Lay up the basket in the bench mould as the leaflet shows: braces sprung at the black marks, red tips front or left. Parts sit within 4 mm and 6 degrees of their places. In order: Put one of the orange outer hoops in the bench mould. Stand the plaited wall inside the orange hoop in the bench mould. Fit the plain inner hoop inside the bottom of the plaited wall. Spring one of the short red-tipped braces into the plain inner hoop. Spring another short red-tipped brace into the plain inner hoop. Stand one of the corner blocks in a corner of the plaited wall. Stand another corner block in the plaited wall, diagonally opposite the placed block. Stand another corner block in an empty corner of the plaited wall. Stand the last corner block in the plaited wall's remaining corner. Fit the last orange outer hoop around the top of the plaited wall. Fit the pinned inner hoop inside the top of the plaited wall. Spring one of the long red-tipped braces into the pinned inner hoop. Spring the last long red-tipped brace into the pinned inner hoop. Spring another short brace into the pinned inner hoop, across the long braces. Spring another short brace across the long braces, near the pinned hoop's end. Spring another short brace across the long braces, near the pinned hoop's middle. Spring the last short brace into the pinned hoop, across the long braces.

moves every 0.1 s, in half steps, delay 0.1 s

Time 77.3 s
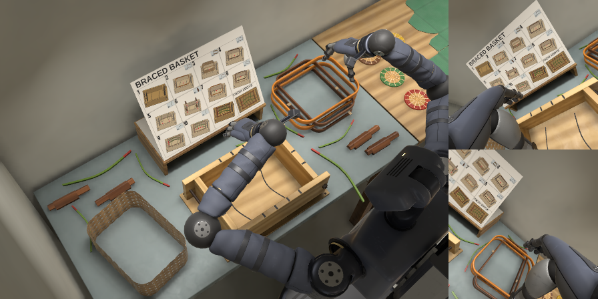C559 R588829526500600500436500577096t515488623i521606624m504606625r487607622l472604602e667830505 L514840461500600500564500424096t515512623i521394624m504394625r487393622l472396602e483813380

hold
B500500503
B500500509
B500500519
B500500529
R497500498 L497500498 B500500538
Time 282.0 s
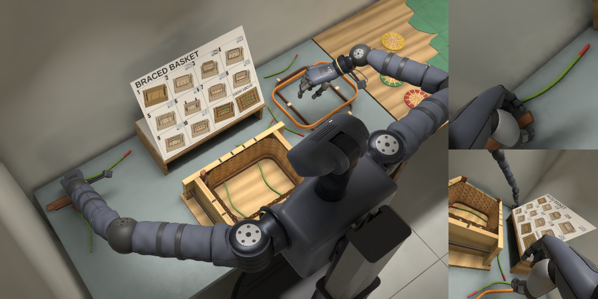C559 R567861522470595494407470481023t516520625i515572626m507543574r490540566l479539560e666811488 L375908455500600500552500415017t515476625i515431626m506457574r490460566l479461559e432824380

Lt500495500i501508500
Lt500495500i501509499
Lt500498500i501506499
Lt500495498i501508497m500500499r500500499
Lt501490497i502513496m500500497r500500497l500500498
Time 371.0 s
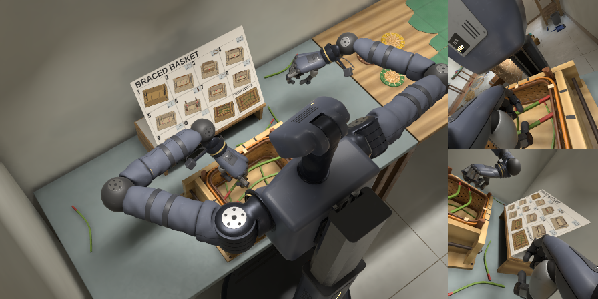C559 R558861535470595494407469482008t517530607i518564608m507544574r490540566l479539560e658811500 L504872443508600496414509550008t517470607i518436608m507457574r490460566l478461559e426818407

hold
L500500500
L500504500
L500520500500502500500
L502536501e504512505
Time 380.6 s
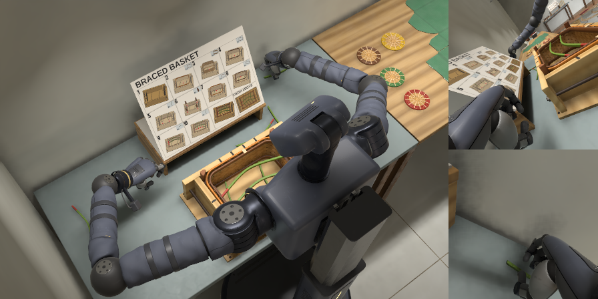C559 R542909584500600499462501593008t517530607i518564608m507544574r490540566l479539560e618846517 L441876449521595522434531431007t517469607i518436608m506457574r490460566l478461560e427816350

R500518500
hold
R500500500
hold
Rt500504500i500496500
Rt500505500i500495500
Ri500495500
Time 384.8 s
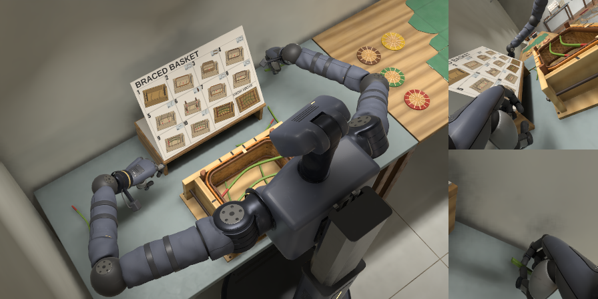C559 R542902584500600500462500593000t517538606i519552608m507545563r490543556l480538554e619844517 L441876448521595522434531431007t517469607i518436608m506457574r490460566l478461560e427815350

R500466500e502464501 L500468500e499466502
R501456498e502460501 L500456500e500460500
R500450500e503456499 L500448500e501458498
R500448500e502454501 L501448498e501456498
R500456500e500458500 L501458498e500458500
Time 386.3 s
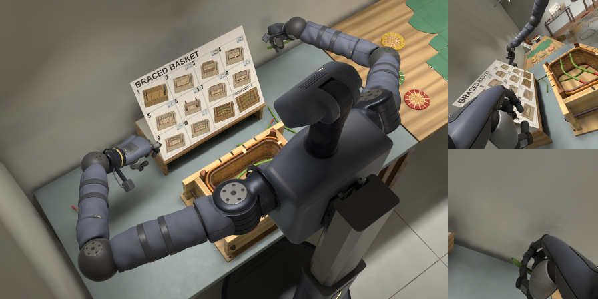C559 R542869584500600500462500593000t517538606i519552608m507545563r490543556l480538554e619812518 L441843449521595522434531431007t517469607i518436608m506457574r490460566l478461560e427784349

R500462500e500462500 L500464500e500462500
R500462500e501462498 L500462500e500462500
R500464500e501462498 L500462500e500462500
R500472500e498464499 L501472498e499462502
R500482500e498476499 L500482500e498474503
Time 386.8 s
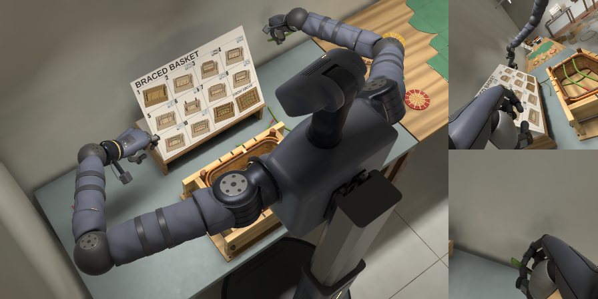C559 R542859584500600500462500593000t517538606i519552608m507545563r490543556l480538554e619802518 L441834449521595522434531431007t517469607i518436608m506457574r490460566l478461560e427774350

Re501490498
L500500500
hold
hold
hold
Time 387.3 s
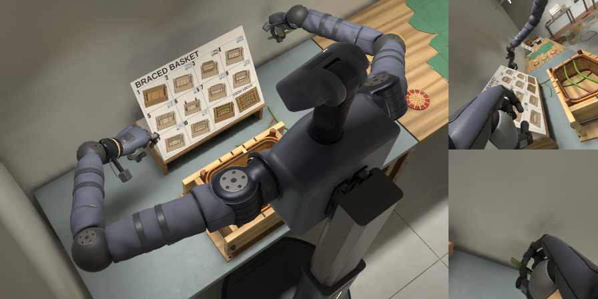C559 R542857584500600500462500593000t517538606i519552608m507545563r490543556l480538554e619799518 L441832449521595522434531431007t517469607i518436608m506457574r490460566l478461560e427770350

R527486498502490501500
R553474495502478501500
R563464482500464500500
R555458463499452502500
R541456448499448502500
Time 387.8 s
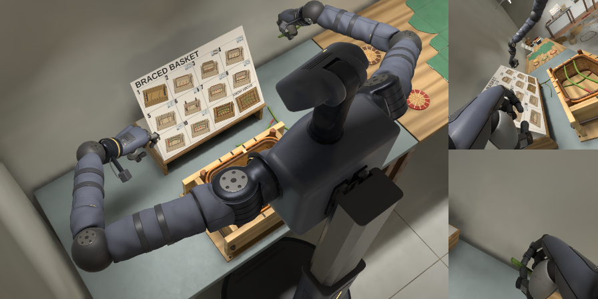C559 R552851582500600500445500584000t517538606i519552608m507545563r490543556l480538554e629794516 L441831449521595522434531431007t517469607i518436608m506457574r490460566l478461560e427770350

R528454440499446502500
R518454436499444502500
R513456433499444502500
R511458432497446501500
R512458430497446501500
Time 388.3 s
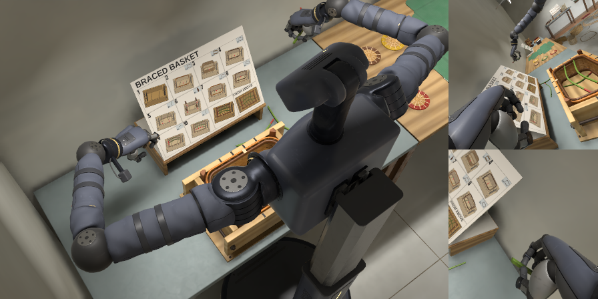C559 R558840565499600500412499547000t517538606i519552608m507545563r490543556l480538554e644782510 L441832448521595522434531431007t517469607i518436608m506457574r490460566l478461560e427770350

R509456431497444501500
R506456429497444501500
R504458428497444501500
R503460429497444501500
R503460429497446501500
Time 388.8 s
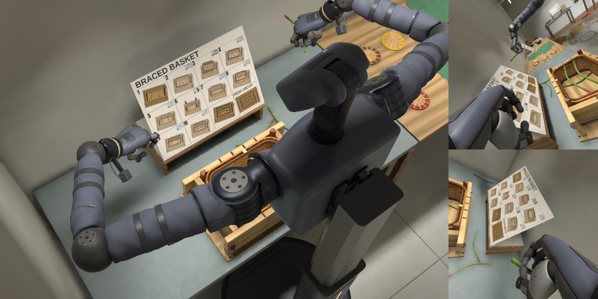C559 R561828547499600499400499498000t517538606i519552608m507545563r490543556l480538554e650775506 L441831449521595522434531431007t517469607i518436608m506457574r490460566l478461560e427770350

R502462428497446501500
R501464426497444501500
R498466426498444499500
R495468424498444499500
R490470424498444499500e480506518
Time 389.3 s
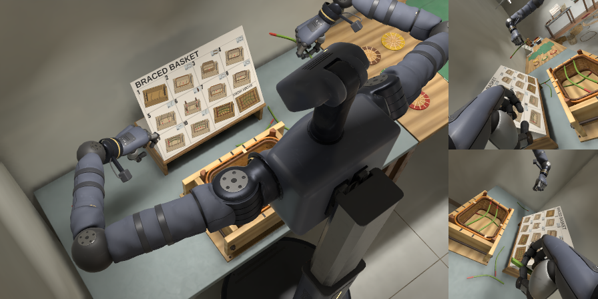C559 R561819527499600498413499450000t517538606i519552608m507545563r490543556l480538554e651774506 L441831449521595522434531431007t517469607i518436608m506457574r490460566l478461560e427770350

R490472424498446499500e473510521
R489474423497446498500
R484480422497446498500
R481484423498446499500
R477488423498446499500
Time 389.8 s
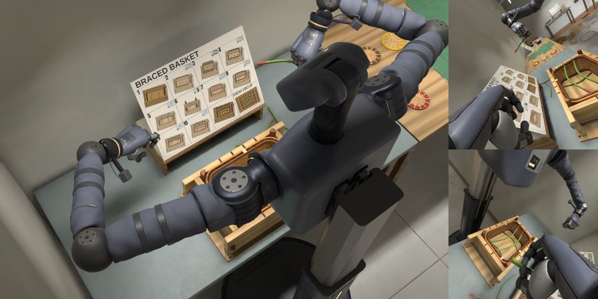C559 R558812507501600497448498415000t517538606i519552608m507545563r490543556l480538554e643778512 L441831448521595522434531431007t517469607i518436608m506457574r490460566l478461560e427770350

R474492423498446499500
R470498426498446499500
R467502428498446499500
R463512430498446499500e398532529
R459520433498446499500
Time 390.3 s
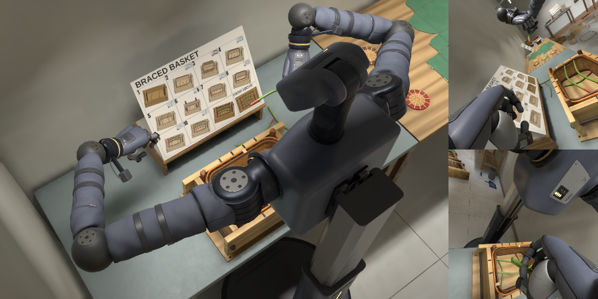C559 R551811487504600498496498400000t517538606i519552608m507545563r490543556l480538554e622788521 L441831449521595522434531431007t517469607i518436608m506457574r490460566l478461560e427770350

R455530440498446499500e390530515
R453536446498448499500e390512510
R453544455500448500500e397496507
R453550462500446500500e399488504
R453556469500446500500e401482498
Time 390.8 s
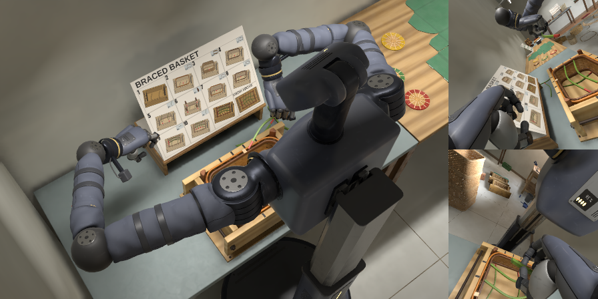C559 R539821472506600500545497411000t517538606i519552608m507545563r490543556l480538554e593792524 L441831449521595522434531431007t517469607i518436608m506457574r490460566l478461560e427770350

R455560475500448500500e405480491
R455562482499448502500e409484484
R454564486499446502500e413504473
R457564490500446500500e419520464
R459566491500446500500e426524460
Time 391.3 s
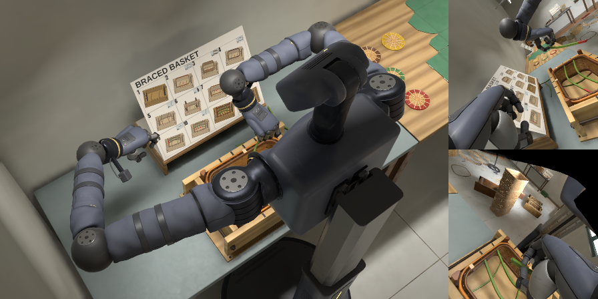C559 R527838466506600502582496444000t517538606i519552608m507545563r490543556l480538554e567790521 L441831449521595522434531431007t517469607i518436608m506457574r490460566l478461560e427770350

R458566493500446500500e430520457
R458566493502446501500
R459568494502446501500
R459568494502446501500
R460568492500446500500e457532448
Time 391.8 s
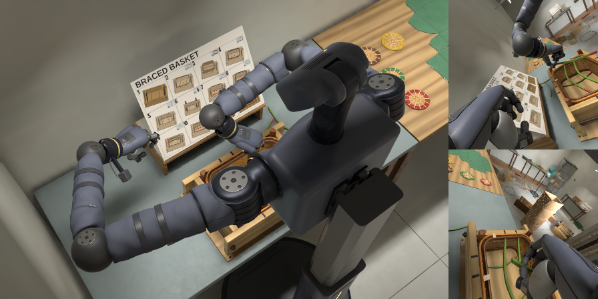C559 R515857465505600505599495490000t517538606i519552608m507545563r490543556l480538554e549795508 L441831448521595522434531431007t517469607i518436608m506457574r490460566l478461560e427770350

R464568494500448500500e471544447
R474564496501460503500e488548455
R488554497501472503500e498540468
R497532498502486501500e502524482
hold
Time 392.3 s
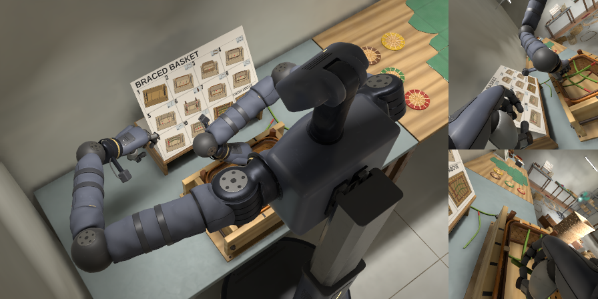C559 R508873463503600507596495527000t517538606i519552608m507545563r490543556l480538554e542805496 L441832448521595522434531431007t517469607i518436608m506457574r490460566l478461560e427770350

hold
R500500500499500502500
hold
L502504501
L500524500501500498500
L500548500
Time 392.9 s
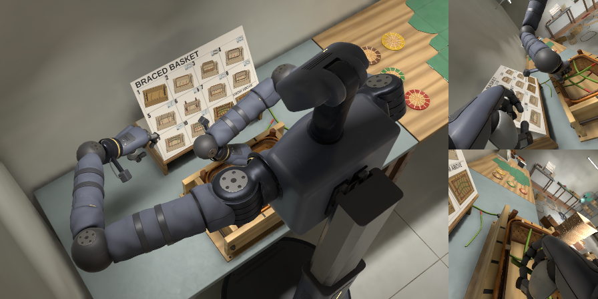C559 R508873463502600507596496528000t517538606i519552608m507545563r490543556l480538554e542807495 L441832449521595522434531431007t517469607i518436608m506457574r490460566l478461560e427770350

L500572500504500498500
L500584500505500496500
L499588497505500496500
L500582500505500496500
L500566500
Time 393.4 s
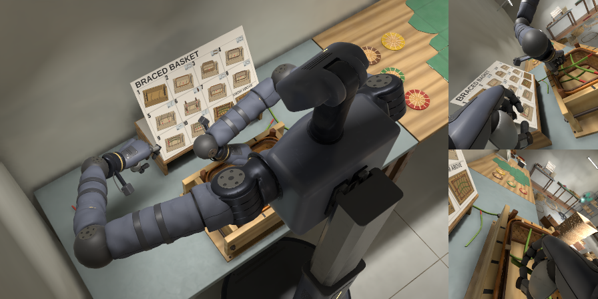C559 R508873463502600507596496528000t517538606i519552608m507545563r490543556l480538554e542806495 L441850448524594525435535432007t517469607i518436608m506457574r490460566l478461560e426777355

L500548500503500499500
L500526500
L501510498500500500500
hold
hold
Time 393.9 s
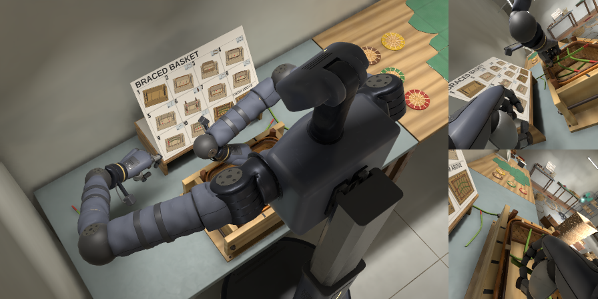C559 R508873463502600507596496528000t517538606i519552608m507545563r490543556l480538554e542806495 L441862448526593527436537433007t517469607i518436608m506457574r490460566l478461560e426783358

R499500502504502490500
R499500502506504483500e472486481
R499500502507504481500e461472479
R499502502507502481500e465476476
R500514500505502489500
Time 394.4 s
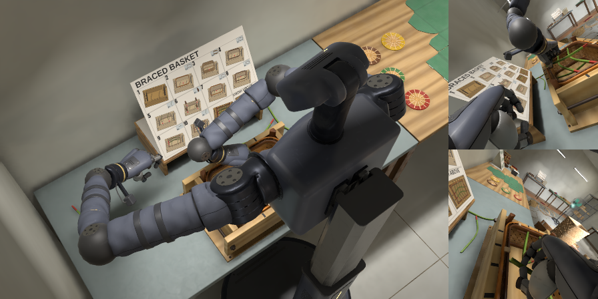C559 R508873464514598511595484525000t517538606i519552608m507545563r490543556l480538554e537804492 L441861448526593527436537433007t517469607i518436608m506457574r490460566l478461560e426783358

R503524499
R508522495500500500500
R510512487498500499500
R509506485498502499500
R507502485498504499500
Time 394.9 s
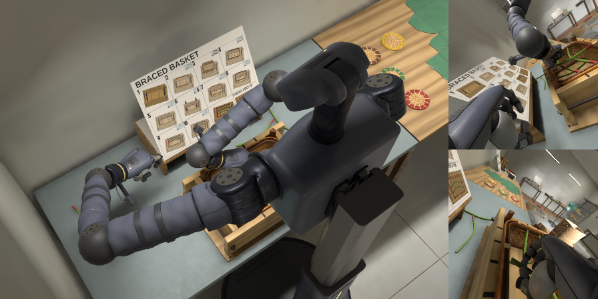C559 R510878462518598512595480524000t517538606i519552608m507545563r490543556l480538554e535805488 L441861448526593527436537433007t517469607i518436608m506457574r490460566l478461560e426783358

R506502490498504499500
R505502491498504499500
R505504491497502498500
R504506493495500497500 L503498499
R504508493493500496500e506514494
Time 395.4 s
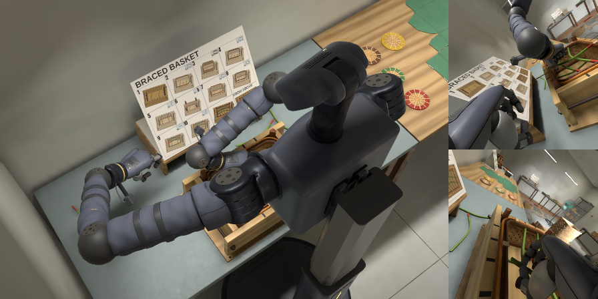C559 R510879461520598510595479521000t518538605i519552608m507545563r490543556l480538554e536806487 L440862449526593527436537433007t517469607i518436608m506457574r490460566l478461560e426783358

R504510493492500498500
R505508496495500497500
R502506497497500498500
R498504499
R496502502500498500500
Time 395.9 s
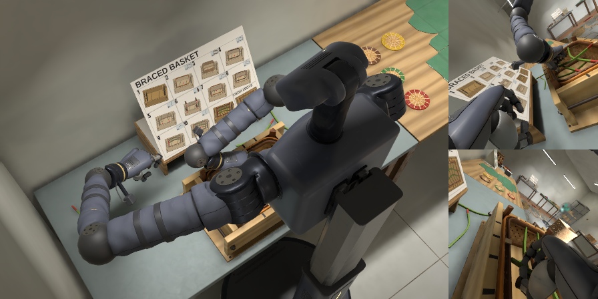C559 R510881461522597505595477522000t518538605i519552608m507545563r490543556l480538554e536808486 L441862449526593527436537433007t517469607i518436608m506457574r490460566l478461560e426783358

R497500505
R496500507500498500500
hold
hold
hold
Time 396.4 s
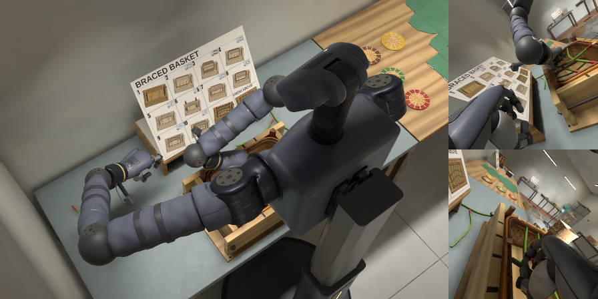C559 R509881462522597506594477523000t517538605i519552608m507545563r490543556l480538554e536808486 L441861448526593527436537433007t517469607i518436608m506457574r490460566l478461560e426783358

hold
hold
R501500503
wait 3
Rt501509496i501491495l499500500 L500514484483494497500t500501500i500499500e502506497
Rt500501500i500499500l500500501 L500528469466490494500e503504495
